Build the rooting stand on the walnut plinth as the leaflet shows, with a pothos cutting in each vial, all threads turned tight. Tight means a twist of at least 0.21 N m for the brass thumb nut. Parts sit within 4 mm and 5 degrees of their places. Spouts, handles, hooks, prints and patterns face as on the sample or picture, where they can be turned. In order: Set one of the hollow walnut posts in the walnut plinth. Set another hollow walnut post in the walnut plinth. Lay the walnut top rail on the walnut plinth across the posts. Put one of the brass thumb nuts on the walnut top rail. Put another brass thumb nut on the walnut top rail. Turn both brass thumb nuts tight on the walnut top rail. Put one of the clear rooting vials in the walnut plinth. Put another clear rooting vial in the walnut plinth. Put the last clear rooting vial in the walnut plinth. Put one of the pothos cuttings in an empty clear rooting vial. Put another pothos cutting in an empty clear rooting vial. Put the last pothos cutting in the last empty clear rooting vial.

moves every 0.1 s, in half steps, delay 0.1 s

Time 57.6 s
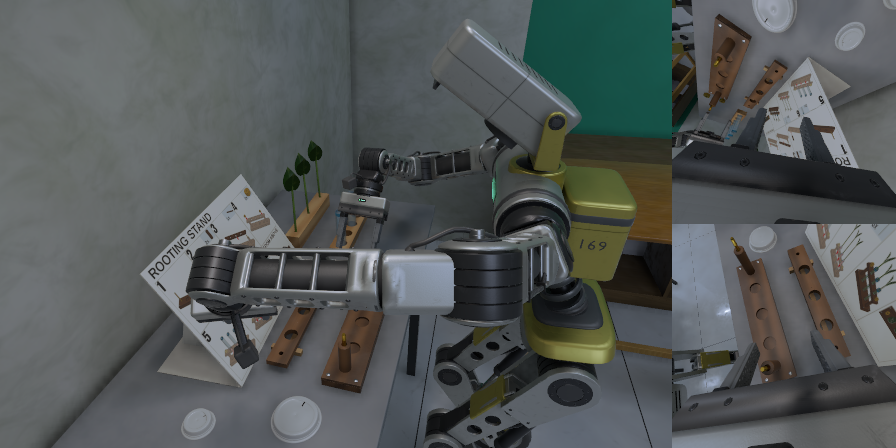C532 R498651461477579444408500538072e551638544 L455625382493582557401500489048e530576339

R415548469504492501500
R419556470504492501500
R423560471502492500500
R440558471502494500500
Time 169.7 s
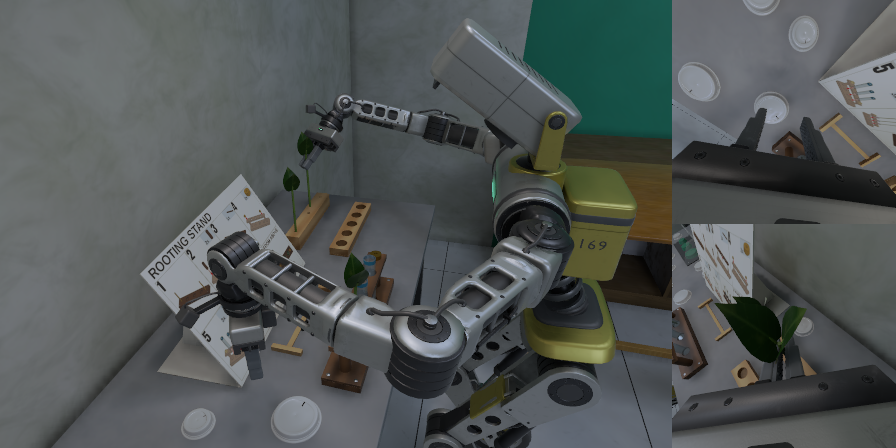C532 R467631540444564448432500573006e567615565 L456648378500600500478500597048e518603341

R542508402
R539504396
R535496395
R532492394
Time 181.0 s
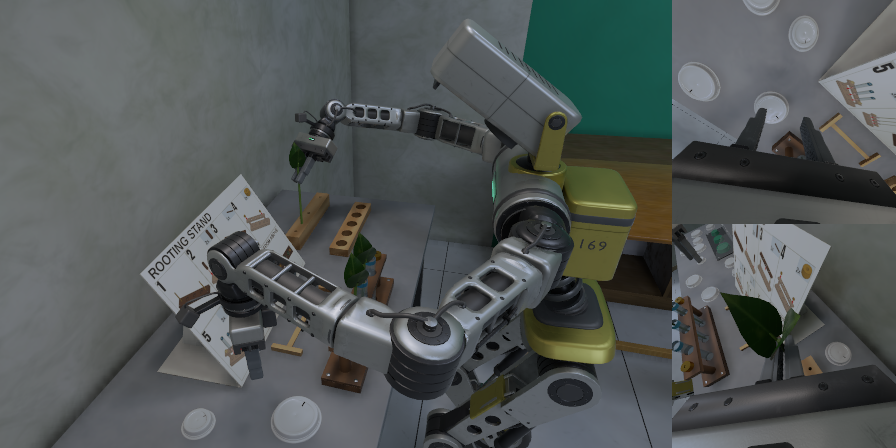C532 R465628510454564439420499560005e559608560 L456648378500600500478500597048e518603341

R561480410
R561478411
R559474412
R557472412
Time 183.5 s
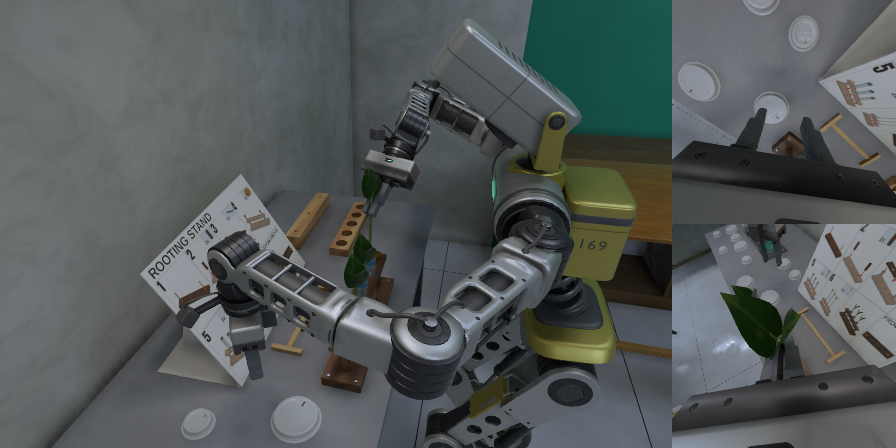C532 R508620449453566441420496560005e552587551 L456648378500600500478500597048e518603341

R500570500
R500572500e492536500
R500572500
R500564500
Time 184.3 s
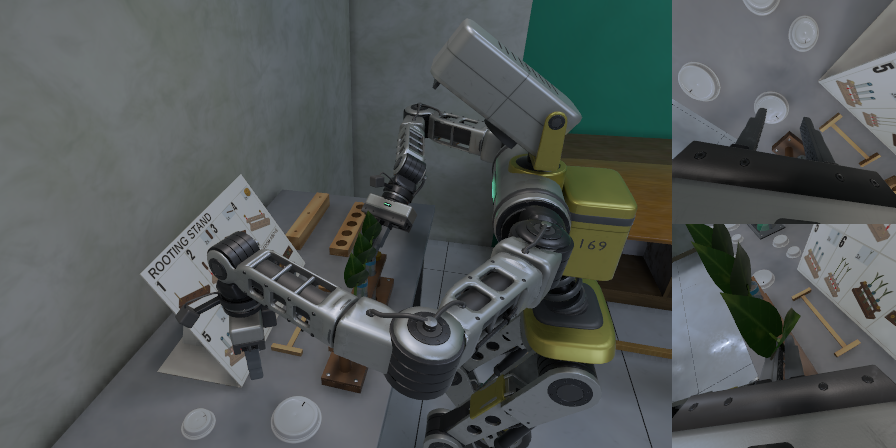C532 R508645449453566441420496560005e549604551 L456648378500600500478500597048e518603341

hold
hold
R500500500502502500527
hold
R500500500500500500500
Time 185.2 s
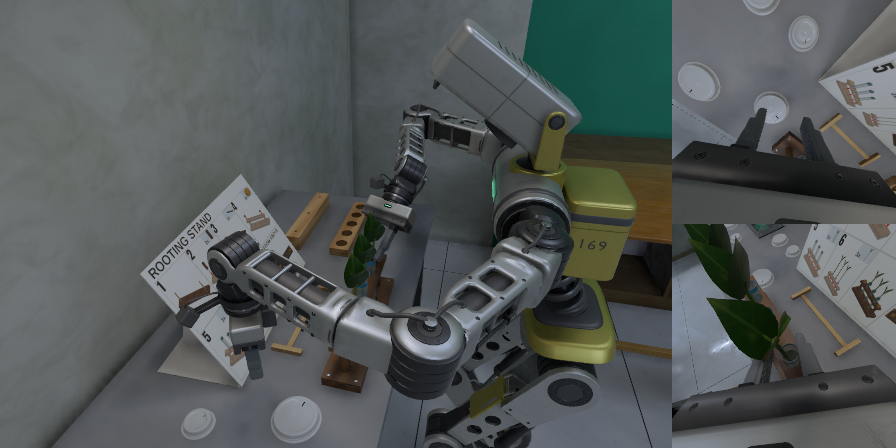C532 R508646449453566442420496560032e549604551 L456648378500600500478500597048e518603341

R503496503
R509486512
R518474524e526474523
R521470544
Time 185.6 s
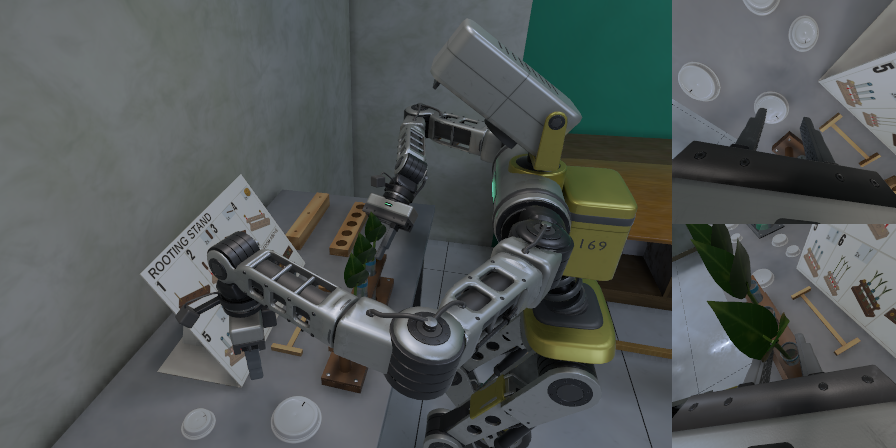C532 R508644450453566442420496560032e550603552 L456648378500600500478500597048e518603341

R520474565
R511484582
R503496590
R496506585
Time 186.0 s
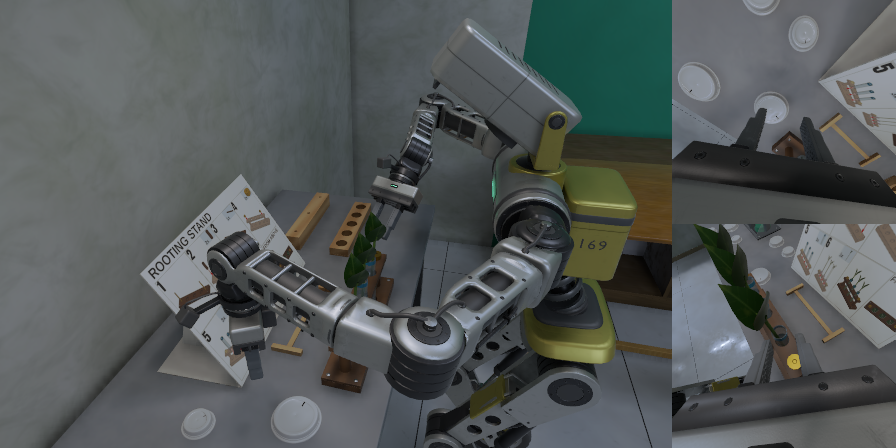C532 R512639463453566442420496560032e563599562 L456648378500600500478500597048e518603341

R492510572e567506529
R494508551e545504518
R494504528e525502510
R497502513
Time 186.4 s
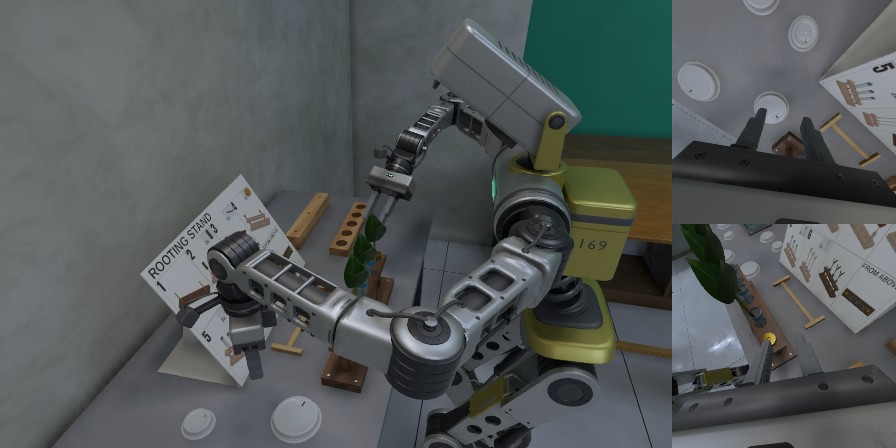C532 R511640478453566441420496560032e578601570 L456648378500600500478500597048e518603341

hold
hold
hold
hold
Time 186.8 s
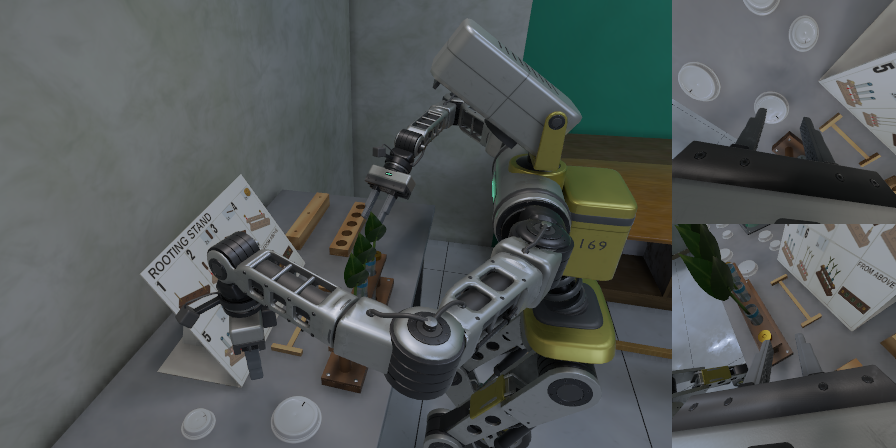C532 R511641480453566442420496560032e579601570 L456648378500600500478500597048e518603341

hold
hold
hold
hold
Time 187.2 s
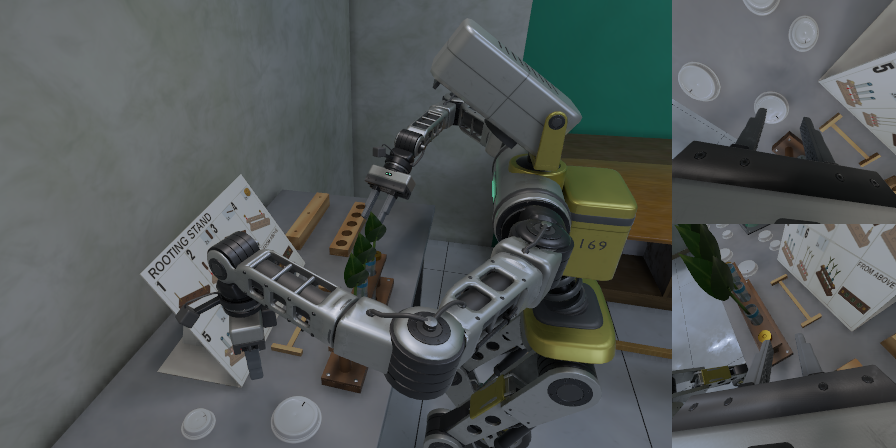C532 R511641480453566442420496560032e579601570 L456648378500600500478500597048e518603341

hold
hold
hold
hold
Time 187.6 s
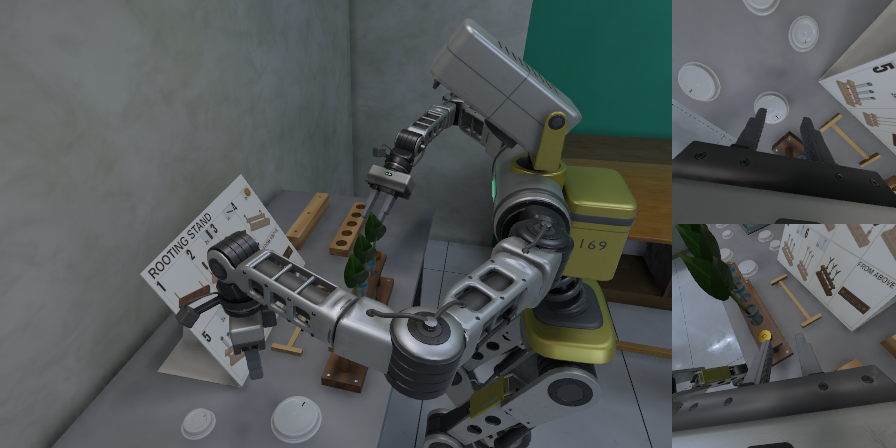C532 R511641480453566442420496560032e579601570 L456648378500600500478500597048e518603341

done
